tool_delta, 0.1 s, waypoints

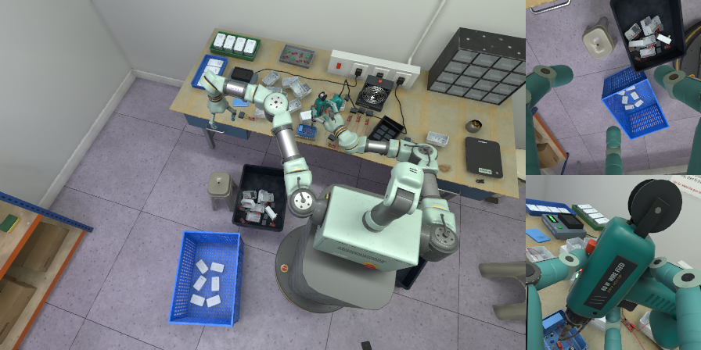R 247 1033 817, -46 7 88, 88 15 45, 61, tips 0 -35 146, 20 22 147, -44 25 147. L -220 1040 766, 0 100 0, 100 0 -2, 88, tips 0 52 147, 45 -26 147, -45 -26 147. Base. Camera 1275, -2 91 41, 100 2 0

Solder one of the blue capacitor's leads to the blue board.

R491501500500500500485t500511497i498486498m501494502 L500500500500500501501t500500500i500500500m500500500 B500500500
